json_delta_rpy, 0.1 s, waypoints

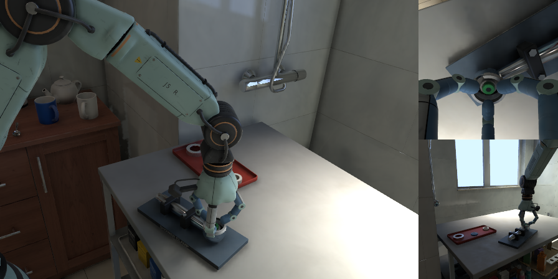R 388 -232 917, 0 0 -100, 81 59 0, 28, tips 0 -22 132, 19 11 132, -19 11 132. Base. Camera -33 -633 1462, 61 62 -49, 73 -68 4

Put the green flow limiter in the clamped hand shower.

{"arm": {"position": {"x": 3.9, "y": 2.4, "z": 9.8}, "grip": 0.41, "thumb": {"thumb_x": 0.0, "thumb_y": -15.1, "thumb_z": 1.8}, "index": {"index_x": 14.1, "index_y": 8.0, "index_z": 0.9}, "middle": {"middle_x": -12.3, "middle_y": 7.1, "middle_z": 0.1}}}
